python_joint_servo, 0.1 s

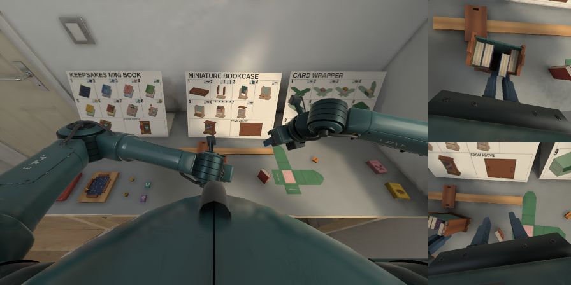R joints 76 64 -84 131 -121 72 54, 429 -205 165, 44 13 -89, 28 -96 0, 40. L joints 69 18 -98 122 -141 90 93, 357 -8 79, 43 -10 -90, -22 -98 1, 13. Torso joints 417. Base. Head 0 50. Camera 106 0 541, 65 0 -76, 0 -100 0
right.servo_j([1.326, 1.119, -1.464, 2.282, -2.104, 1.253, 0.943])
right.gripper.move(0.040)
left.servo_j([1.197, 0.317, -1.708, 2.126, -2.468, 1.568, 1.627])
left.gripper.move(0.013)
torso.move(0.417)
base.move(0.000, 0.000, 0.000)
head.move(0.000, 0.868)

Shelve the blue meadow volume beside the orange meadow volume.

left.servo_j([1.195, 0.317, -1.710, 2.124, -2.470, 1.567, 1.627])
left.gripper.move(0.028)
